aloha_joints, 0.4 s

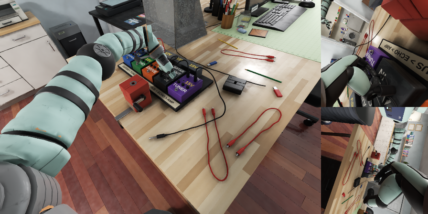R joints 94 124 -80 113 -35 67 28, 441 -367 270, 73 23 -65, -30 95 0, 14, tips 14 21 90, 14 58 92, 5 37 62. L joints 99 47 -117 30 -40 99 17, 653 277 59, 24 -12 -96, 43 90 0, 0, tips 14 -32 91, 16 -45 91, 5 -36 63. Torso joints 165. Base. Head 28 38. Camera 187 39 484, 54 37 -76, 45 -89 -11
[1.724, 0.812, -2.036, 0.531, -0.694, 1.731, 0.302, 0.00, 0.014, -0.032, 0.091, 0.016, -0.045, 0.091, 0.005, -0.036, 0.063, 1.636, 2.173, -1.388, 1.971, -0.609, 1.173, 0.491, 0.17, 0.014, 0.021, 0.090, 0.014, 0.058, 0.092, 0.005, 0.037, 0.062, 0.165, 0.000, 0.000, 0.000, 0.482, 0.668]

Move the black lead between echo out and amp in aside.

[1.727, 0.832, -2.032, 0.568, -0.689, 1.710, 0.309, 0.01, 0.015, -0.038, 0.088, 0.017, -0.038, 0.088, 0.005, -0.036, 0.058, 1.636, 2.173, -1.386, 1.972, -0.610, 1.173, 0.494, 0.17, 0.014, 0.021, 0.091, 0.014, 0.058, 0.092, 0.005, 0.037, 0.062, 0.164, 0.000, 0.000, 0.000, 0.482, 0.668]
